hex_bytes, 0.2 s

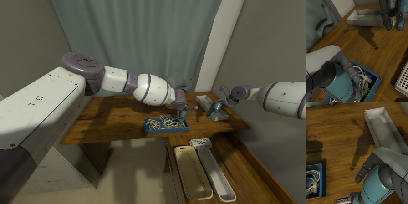R 406 513 543, -52 81 -26, 31 47 83, 13, tips 21 34 153, 23 81 155, 8 54 93. L 212 550 537, 2 99 -15, -42 -13 -90, 3, tips 21 -41 153, 24 -75 154, 9 -55 93. Base. Head 0 36. Camera 751, 0 58 81, 100 0 0

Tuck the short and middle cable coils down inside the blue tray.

800800800800800800E2B8008008008008008008008008008267D884173E7619A1F7C800800800800800800800800800800800800800800
